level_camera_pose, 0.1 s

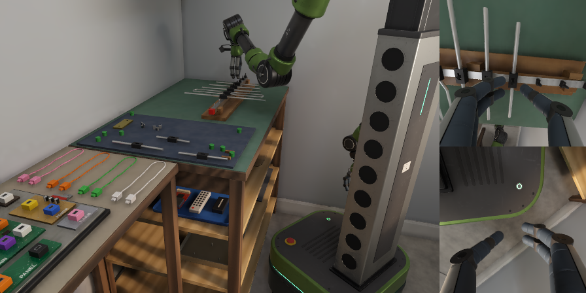R 627 845 1331, -7 99 10, -59 -12 79, 30, tips 0 -24 146, 12 23 147, -12 23 147. L 82 359 1572, 0 100 -1, 30 1 95, 24, tips 0 21 146, 12 -20 147, -12 -20 147. Base. Camera 1260, 0 42 91, 100 0 0
R657711583493599510441488579030t500500500i500500500m500500500 L520590643500600499530501595024t500500500i500500500m500500500 B500500500

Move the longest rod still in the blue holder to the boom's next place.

R657711583493599510440488579030t500500501 L520587643500600500530500595023
